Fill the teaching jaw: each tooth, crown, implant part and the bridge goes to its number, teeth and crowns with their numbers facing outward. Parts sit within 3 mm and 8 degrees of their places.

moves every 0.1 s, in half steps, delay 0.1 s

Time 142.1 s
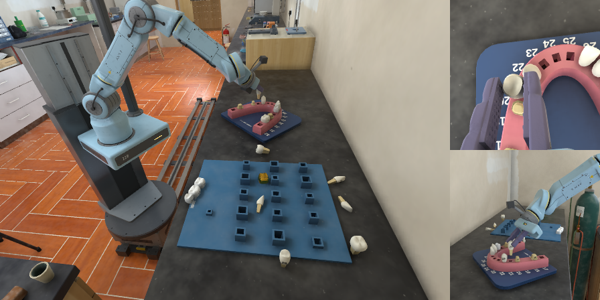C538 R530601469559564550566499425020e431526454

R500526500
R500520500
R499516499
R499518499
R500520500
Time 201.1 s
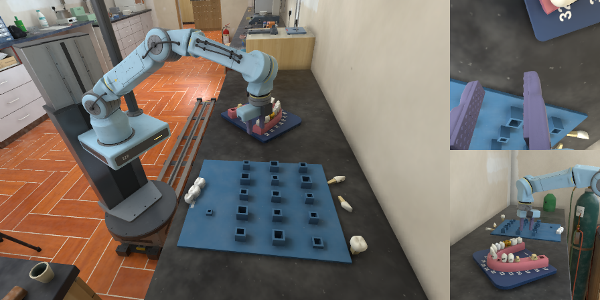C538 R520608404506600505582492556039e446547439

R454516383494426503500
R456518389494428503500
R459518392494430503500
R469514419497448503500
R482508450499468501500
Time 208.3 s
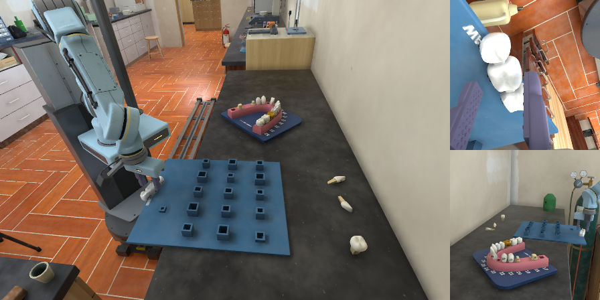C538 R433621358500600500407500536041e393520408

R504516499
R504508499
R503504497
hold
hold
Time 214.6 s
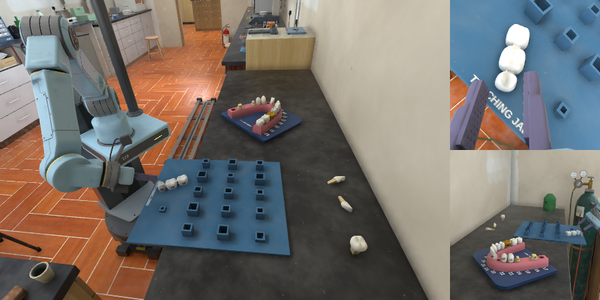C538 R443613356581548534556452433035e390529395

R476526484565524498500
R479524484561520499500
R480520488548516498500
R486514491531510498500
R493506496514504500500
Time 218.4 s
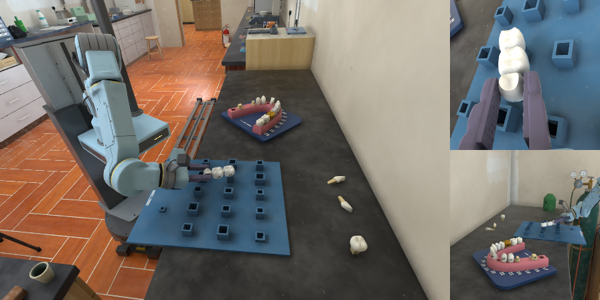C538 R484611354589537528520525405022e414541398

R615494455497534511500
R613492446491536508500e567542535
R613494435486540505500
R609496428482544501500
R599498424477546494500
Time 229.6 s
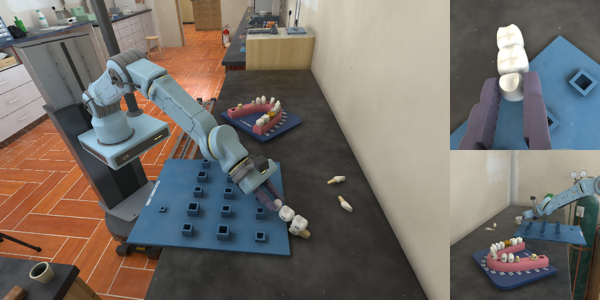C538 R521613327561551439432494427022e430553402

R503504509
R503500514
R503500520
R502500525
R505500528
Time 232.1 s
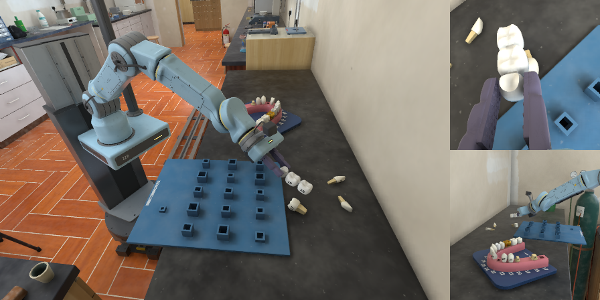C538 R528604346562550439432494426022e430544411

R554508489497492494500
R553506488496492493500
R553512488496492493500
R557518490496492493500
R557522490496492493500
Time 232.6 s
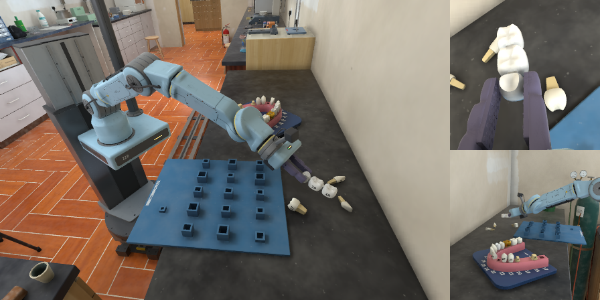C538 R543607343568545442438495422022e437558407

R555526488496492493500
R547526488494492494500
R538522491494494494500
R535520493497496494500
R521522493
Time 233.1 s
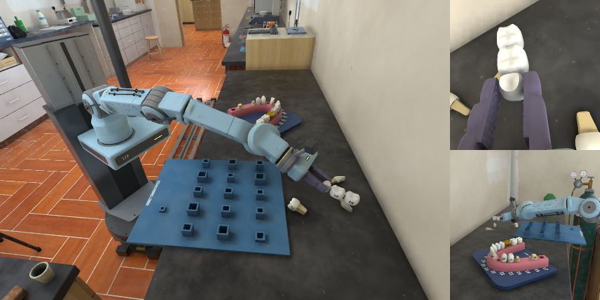C538 R556613340574539446443495418022e444582404

R504524493
R500514500
R501516501
R500514500
R500510500
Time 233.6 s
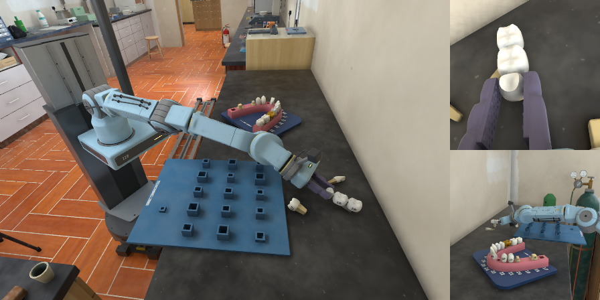C538 R557618340575538446443496418022e447593406

R499504504500498500500
R493502507
R486500505503500506500
R484496507506500509500
R480492511507500513500
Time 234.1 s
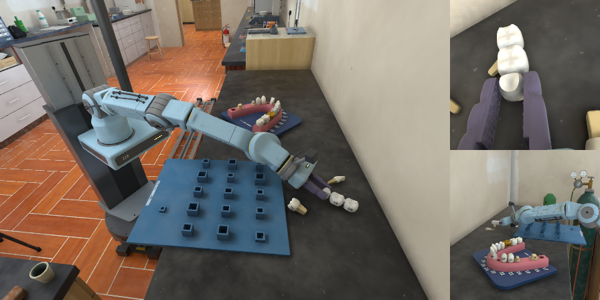C538 R556619341574540447443496418022e446588404

R474488514510500516500
R471488517510500516500
R473492518508500511500
R473494521504500507500
R471496519
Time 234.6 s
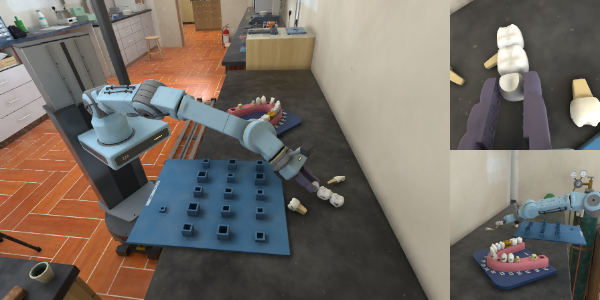C538 R549617345569553450444495417022e440575401

R470498518
R467502518
R469502519
R469500519
R467500518
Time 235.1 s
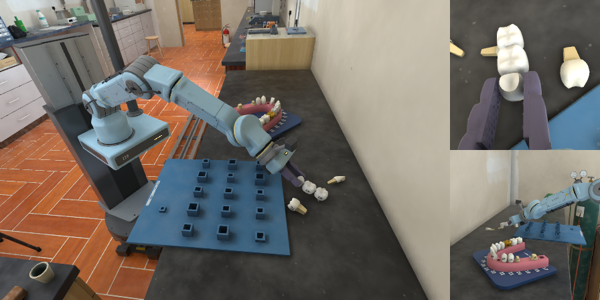C538 R540617350569553450444494417022e437560405

R466500519
R467502518
R469502517
R473502518
R479500515
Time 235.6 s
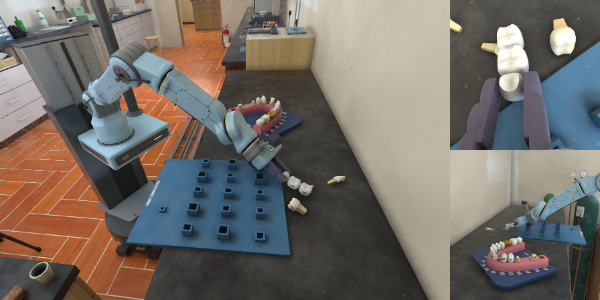C538 R531617355568553450444494417022e431550406

R483500511
R489500508
R493494504
R500484500
R499470501
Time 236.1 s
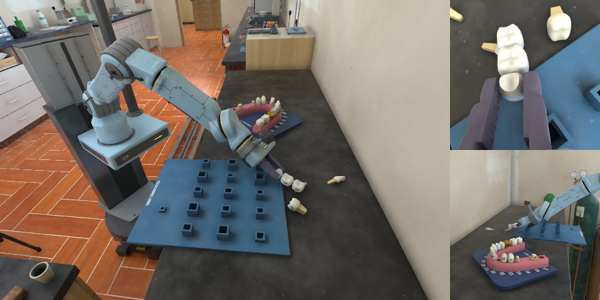C538 R528616357568554450444494417022e427547404

R493460504
R487456507
R486464508
R490476507
hold
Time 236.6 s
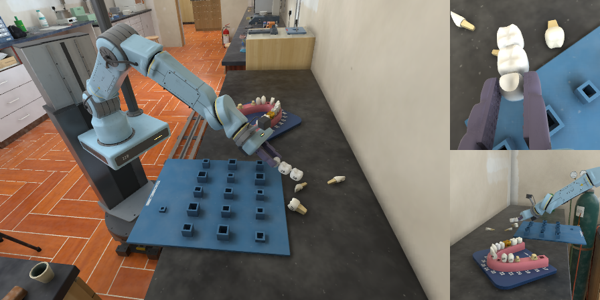C538 R525606359568553450444494417022e425540409

hold
R525500503
R548498506500498497500
R561500511499496496500
R558498505497496497500
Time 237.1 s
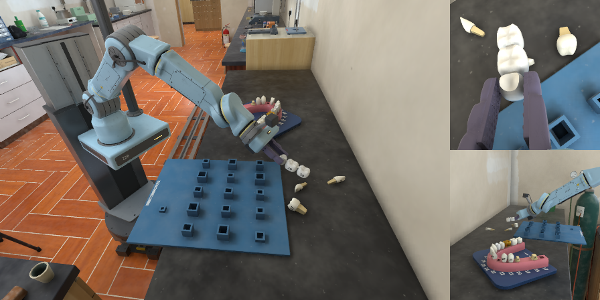C538 R532606360569553451445495417022e429541412

R559502507497496497500
R558504508497496497500
R557508504497496497500
R556512506497494497500
R556516506
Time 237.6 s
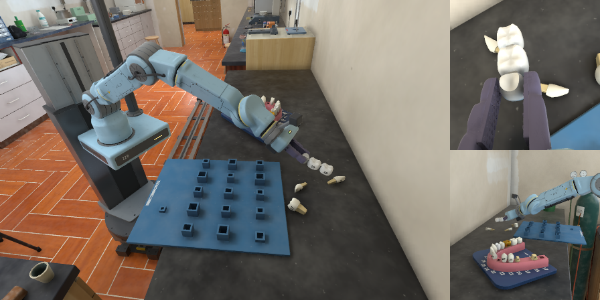C538 R548607362572550452448494415022e439553414

R559518507499496496500
R559522507499496496500
R552524505497496497500
R531522503
R510520502
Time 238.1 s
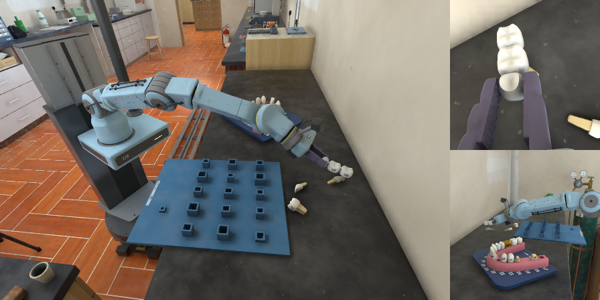C538 R562613363575548454451494413022e447574412

R500514500
R500516500
R500514500
R500508500
R497504503
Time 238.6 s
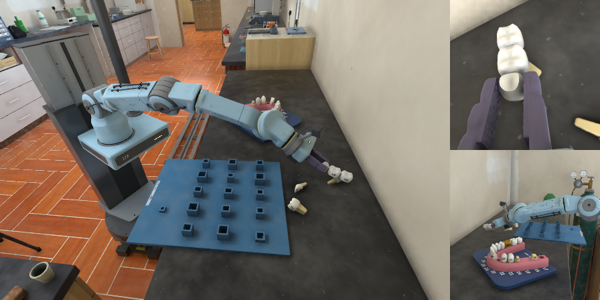C538 R563617364575548454451494413022e449578412

R491500506501500501500
R489498508503500506500
R486494511506500509500
R481492515505500511500
R477490519505500511500
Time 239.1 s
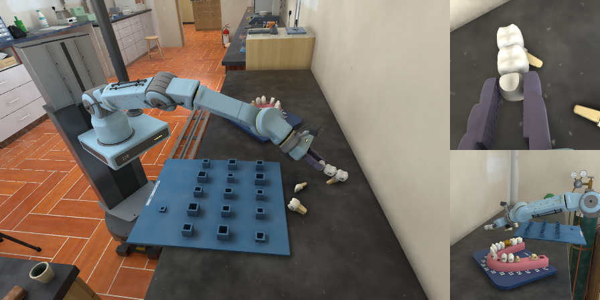C538 R560617366573552456451494413022e447574412

R474496522504500507500
R471498522
R471500522
R471500522
R471500522
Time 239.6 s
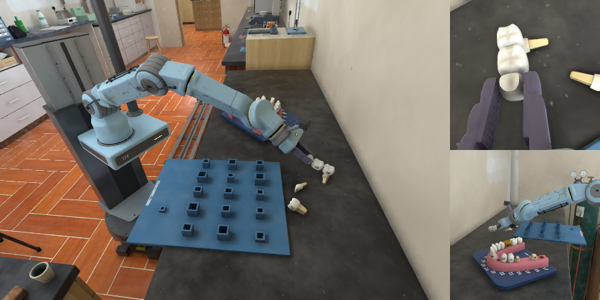C538 R553616372571556457452494413022e443561414

R470500521501500501500
R471502522
R471502522e497464540
R470502524
R470502521
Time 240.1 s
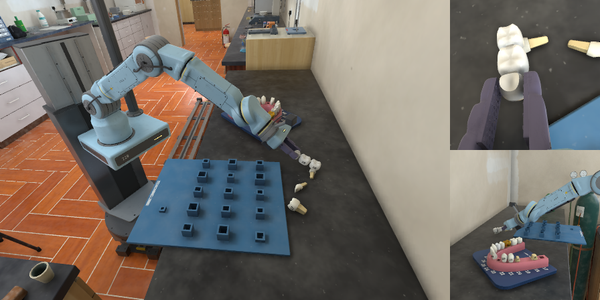C538 R545616378571556457452494412022e442550423

R474502517
R481502512
R487502513
R491500508
R497492503
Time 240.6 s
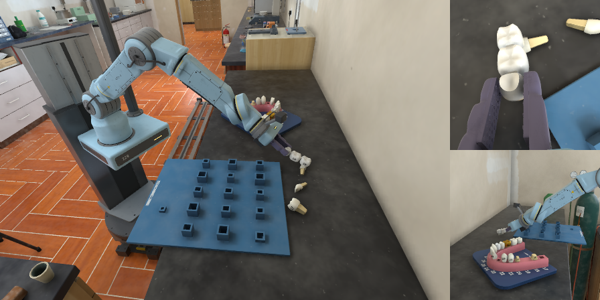C538 R539616382571556457452494413022e437544422

R500482500
R497466503
R490458507
R480458514
R476464518
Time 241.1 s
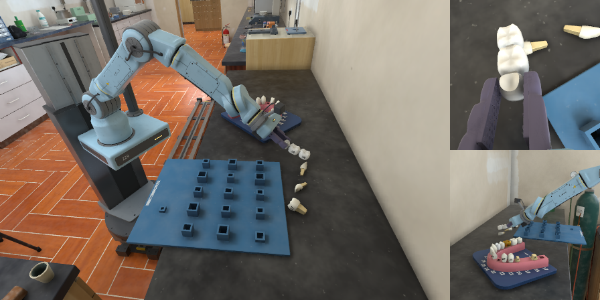C538 R538608383571557457452494413022e436540426

R483478511
hold
hold
hold
hold
hold
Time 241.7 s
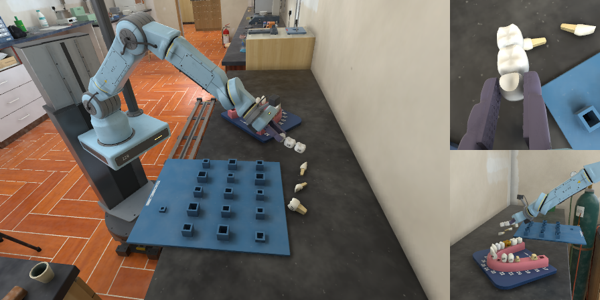C538 R535605385570557457452494413022e432535428

R510498496500508500500
R520498495500514500500e531514534
R525506498500516500500e534522529
R523514495499516499500
R521528493499516499500
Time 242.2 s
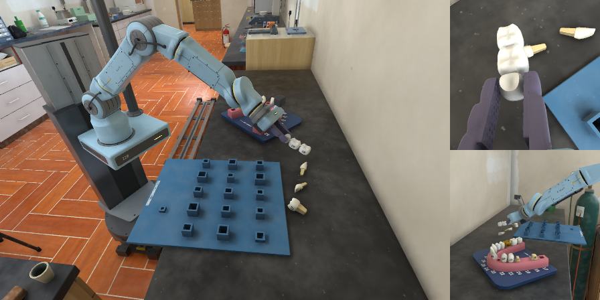C538 R539606384566557450443494418022e437538433

R523536495500516500500
R513530496
R504524499
R500516500
R500516500
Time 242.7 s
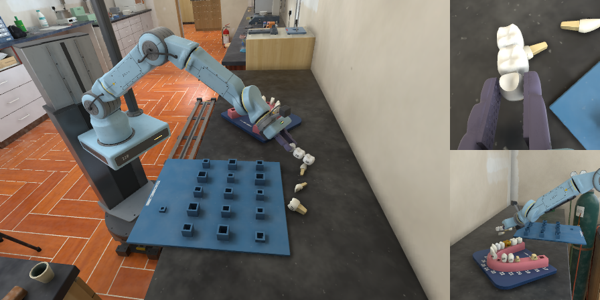C538 R542613382561557445436494423022e444545434

R500514500
R499510501
R497504503
R494498506499502501500
R491496511503502506500
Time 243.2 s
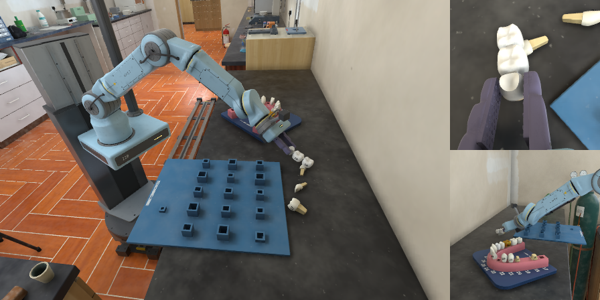C538 R542616383561557445436494423022e445547435

R490494515507500507500
R484496518
R480500525501500501500
R477500531
R476500527
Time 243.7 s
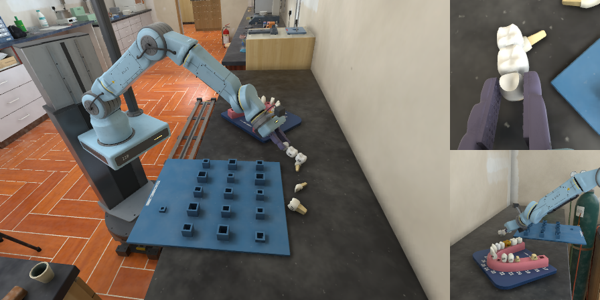C538 R538615388559560446436494423022e442543437

R477500528
R477500528
R478500527
R480500525
R481502524
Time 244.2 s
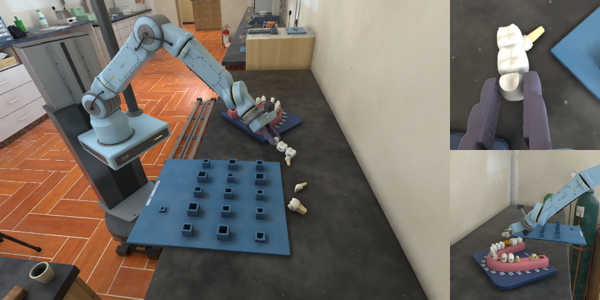C538 R532615396559561446436494423022e440537443

R483500520
R491492508
R499482501
R499468501
R494458506
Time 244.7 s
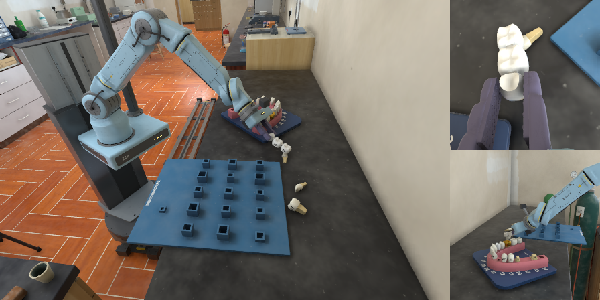C538 R529613399558561446436494423022e437533446

R499456504
R503464497
R503482497
R501494499
hold
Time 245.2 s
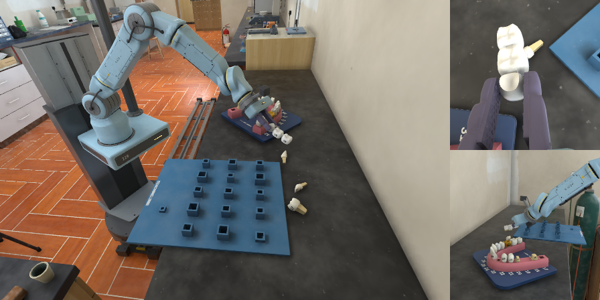C538 R529604399559561446436494423022e433529446

hold
hold
hold
R500498475
R499498448499502499500
R501500435499506499500
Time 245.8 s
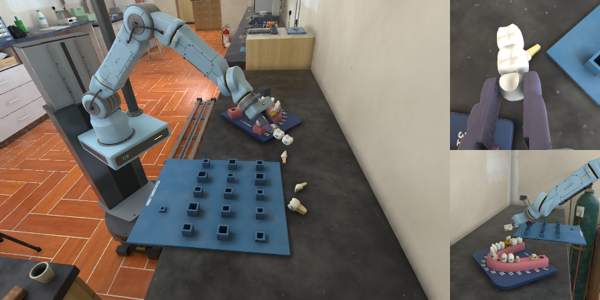C538 R529604396558561446436494424022e433530445

R502500439497506497500
R504502441497504497500
R501506438499504499500
R501512438499504499500
R501512438497504497500
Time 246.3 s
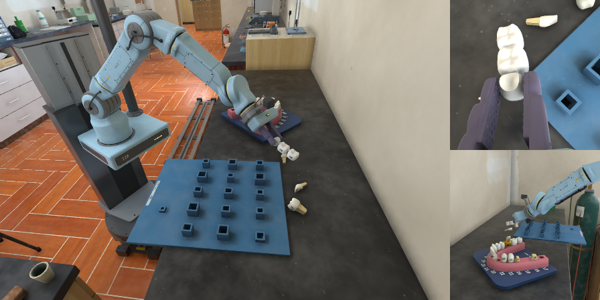C538 R529605378557559442432494427022e435534436

R501516441497504497500
R502518442499504499500
R501520441499504499500
R501522443499504499500
R502522465
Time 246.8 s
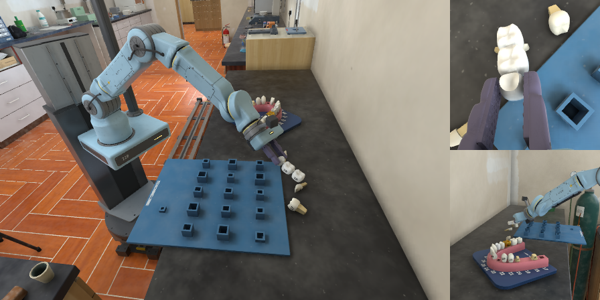C538 R529610362555557439429493430022e438542428

R502522490
R501516501
R499516501
R500512500
R501508501
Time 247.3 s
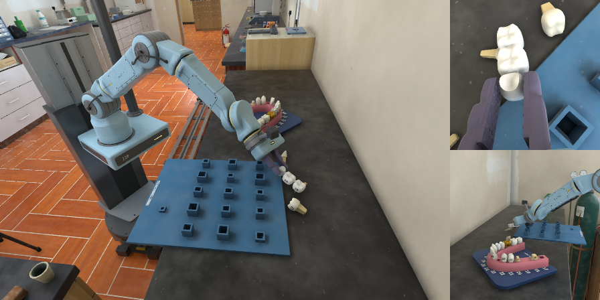C538 R530616359555557439429493430022e441546426

R501504504
R500500508
R500496514503500503500
R501494518507500507500e490492493
R502496525
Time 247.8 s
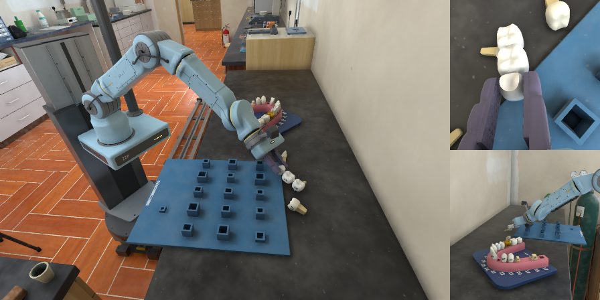C538 R530616361554558439429493430022e441546427

R501498533
R501500538
R499500537
R500500534501500501500
R500500534
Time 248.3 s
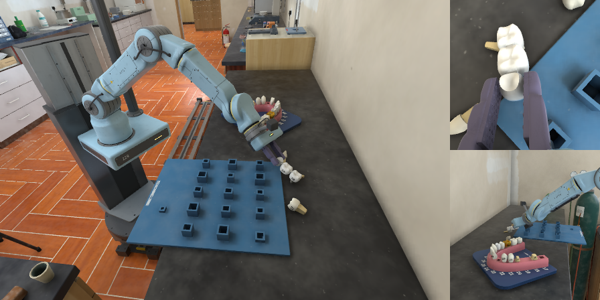C538 R530615370553560440429493430022e441543433

R501500530
R501500527
R500492511
R500482503
R499466501
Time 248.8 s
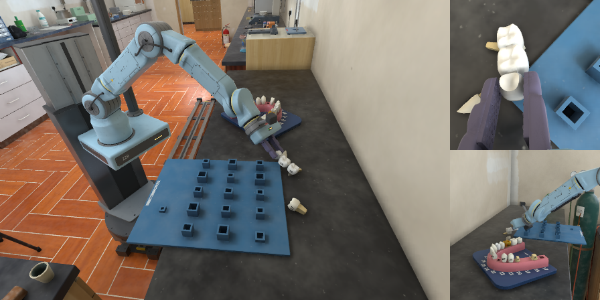C538 R530614376553561441429493430022e441541437

R498456507
R482450495
R468452481
R475470483
hold
